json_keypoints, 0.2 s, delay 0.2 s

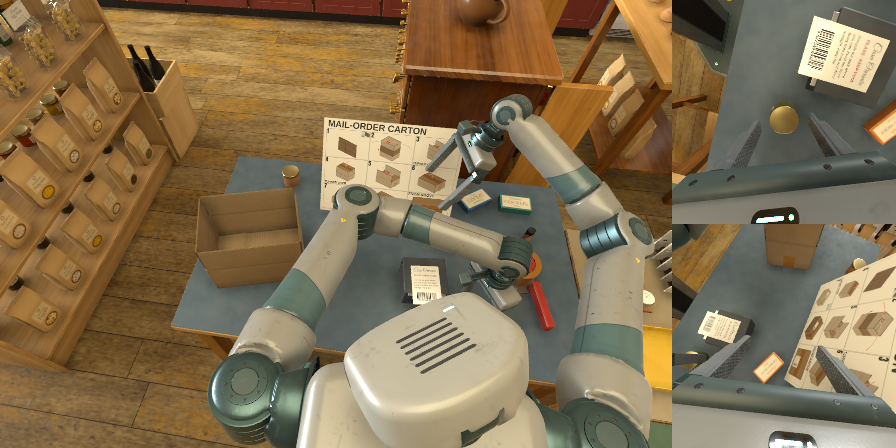R 677 -74 239, -12 44 -89, 97 26 0, 122. L 422 -205 75, 0 0 -100, 88 48 0, 87. Base. Camera -14 87 1029, 56 10 -82, 14 -99 -2
{"right": {"points": [691.1, -126.4, 345.7, 608.0, -92.0, 239.0, 745.7, -55.5, 238.6]}, "left": {"points": [422.0, -205.3, 194.8, 468.8, -179.4, 74.9, 375.5, -230.9, 74.7]}, "base": [0.0, 0.0, 0.000]}

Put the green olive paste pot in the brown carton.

{"right": {"points": [691.2, -126.3, 345.7, 608.2, -92.1, 239.0, 745.8, -55.6, 238.6]}, "left": {"points": [422.1, -204.2, 158.4, 469.0, -178.4, 38.6, 375.8, -229.9, 38.3]}}
